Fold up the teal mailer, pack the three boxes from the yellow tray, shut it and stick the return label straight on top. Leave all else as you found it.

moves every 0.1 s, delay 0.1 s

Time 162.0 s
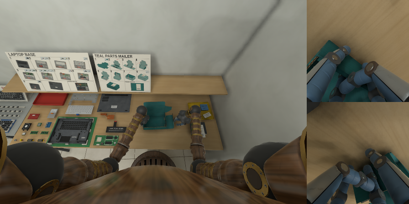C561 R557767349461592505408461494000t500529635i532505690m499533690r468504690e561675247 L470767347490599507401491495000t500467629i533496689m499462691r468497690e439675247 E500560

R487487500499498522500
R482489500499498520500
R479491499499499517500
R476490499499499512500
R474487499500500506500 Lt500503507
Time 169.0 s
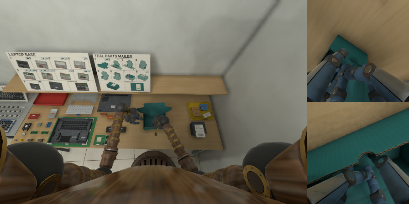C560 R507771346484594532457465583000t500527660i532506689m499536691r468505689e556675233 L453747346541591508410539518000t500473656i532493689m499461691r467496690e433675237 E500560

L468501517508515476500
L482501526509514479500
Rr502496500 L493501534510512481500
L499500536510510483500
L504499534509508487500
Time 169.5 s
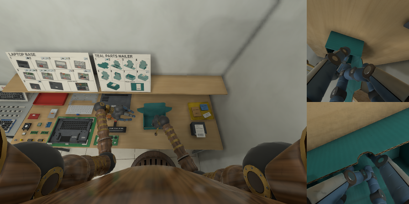C561 R507771346484594532457465583000t500527660i532505689m499536691r469504689e556675232 L445747360576565507440565547000t500473656i532494689m499461691r467496690e435674265 E500560

Rr500496501 L507499528507506491500
L505499515504503496500m500503499
hold
Rr498497500
Rt500501498i500499500
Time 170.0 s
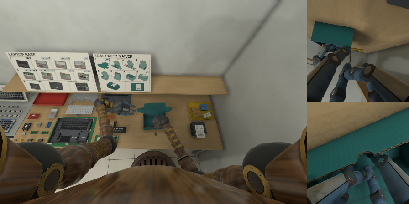C561 R507771346484594531456465583000t500527660i532505689m499536691r470504690e557675232 L447746367582557507449566555000t500473656i532494689m499463691r467496690e434671275 E500560

hold
Rr497496500 Lt500499500m500501500
Rt500502498i500499501 L501501501m500502500
Rt500501499r496496500 L501502501
Rt500502498i501499501r495496500 Lm500502500
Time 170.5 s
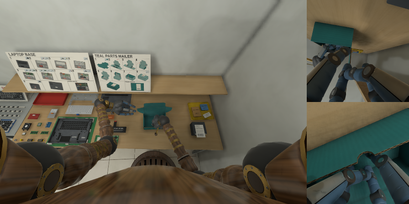C561 R506771346483594531457465583000t500527660i530505690m499536691r471504689e556675232 L447747367582557507449566555000t500472657i532494689m499462691r467496690e434671276 E500560

Rt500501499i498499500r495496500 Lm500503500
Rt500502498i495499499r493496500
Rt500502499i503499500
Rt500503498r492496499 L506499507m500505499
Rt500502499i505499500 L514499520499500500500t500500499
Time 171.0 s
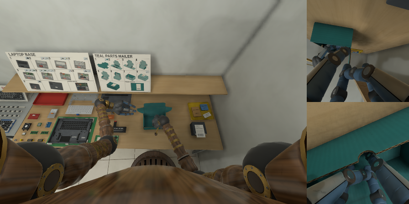C561 R507771346485594532457465583000t500527660i528506689m499536691r469504688e557675233 L448747369582557507449566555000t500473657i532494689m499461691r467496690e434671277 E500560

Rt500502498i507498501r490496501 L519499519
Ri509498501r487496502 L521499506m500505499
Ri510498501r496496502 L516500492t500500499m500505499
Ri511498501 L507499483498498500500
Ri512498501 L501500477496496500500t500500499
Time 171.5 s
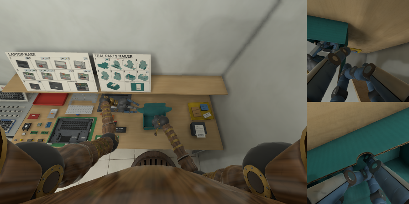C561 R507771346485594532457465583000t500527660i527506689m499536691r468504687e556675232 L456747370581558506448567553000t500475658i532494689m499463691r467496690e436671275 E500560

Ri512498500r496496502 L501502473494494500500
Ri512498500r497496502 L502505471493493499500t500500499m501504499
Ri510497500 L505507471492492499500m502504498
Ri515497502r491495503 L508506471488489499500t500500499m503503498
Ri516497503r493495503 L512504471483484499500m503496499
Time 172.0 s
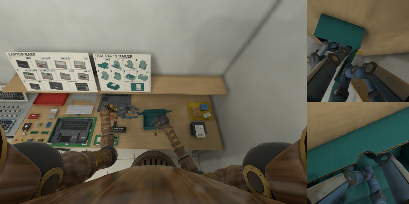C561 R507771346485594532457465583000t500527660i533506687m499536691r471504688e556675232 L457749357580559510442573536000t500477658i532494689m497465691r467496690e435675255 E500560

Ri506497502r493496503 L515502475479480499500t500500499m504503497
Ri504497502r494496502 L519501481478478498500m504495498
Ri503497502r492496502 L518500487480479497500t500499501m504495499
Ri503497502m500498499 L516500491484482496500t500498501m503494501
Rt500501498i503497502r492496502 L513499494486483495500t500497501m502498501
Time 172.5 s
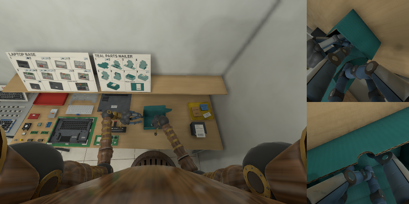C561 R507771347485593532457464583000t500527660i534506688m499536690r470503689e556675233 L466749347577562517442578479000t500476658i532494689m500466688r467496690e433675237 E500560

Rr492496502 L512498495487484494500t500497500m502500501
Rt500500499i503496502m501500500r492496502 L512498496487484494500t500497500m501501501
Rt500502498i503496502r491496502 L513497497487483494500t500499501m501501501
Rt500501500i506496502 L514496499487483494500t500498500m500496502
Ri503496501r490496502 L514496499486483493500m500498501e496498485
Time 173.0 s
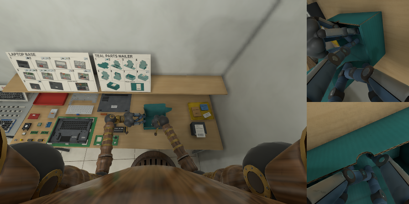C561 R507771347485593532457464583000t500527659i532506689m499537690r469503690e557675233 L473748345576559527463573443000t500473660i532494689m500467689r467496690e433674228 E500560

Rt500501499i505496501m500499500 L514496501487483493500t500499499m500499501e497498486
Rr489496502 L514497501488483493500
Rt500502499 L514496502488483493500m500503500
Rt500502499i504495502m500498500 L514497503489484493500m500504500
L513497504490484492500
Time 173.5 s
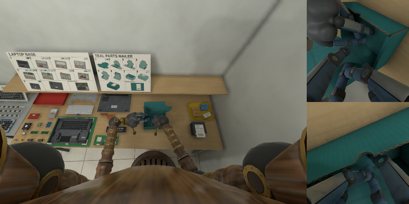C561 R506771347485593532457464583000t500528659i531506689m499537691r469504690e557675233 L481746346573557537495559419000t500474660i532494689m500466690r467496690e432673222 E500560

Ri505495502m500497500r488496502 L513497504490484492500m499504499
Ri507495502m500495499 L512498504490484492500t500499498m499503499
Ri509495502m500495499 L512499506491485492500
Ri508495502r488496502 L512499509492486492500m499503499
Rt500501499i509494502 L511498513493486493500m499505498
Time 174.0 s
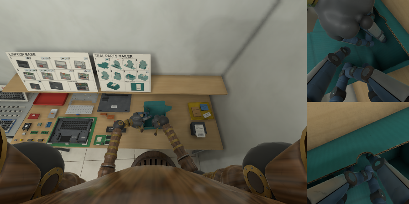C561 R506771347485593532457464583000t500528660i531506690m499537691r469504689e556675233 L487744349570554547525543413000t500475660i532494689m500466690r467496690e434672218 E500560

L508499515495490495500
L504500516498496498500
L501500512
Ri508494501
Rt500501499r488496502 Lt500500499
